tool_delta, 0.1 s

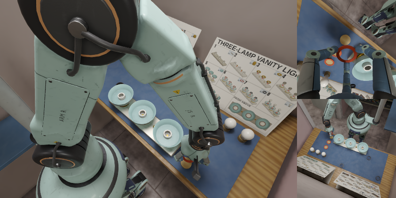R 129 616 162, 0 100 0, -78 0 62, 50, tips 0 -33 146, 29 17 146, -28 17 146. Base. Camera 743, -4 82 57, 100 4 0

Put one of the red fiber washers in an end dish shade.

R490531470500500500485t500511497i487493496m513492496 B500500500
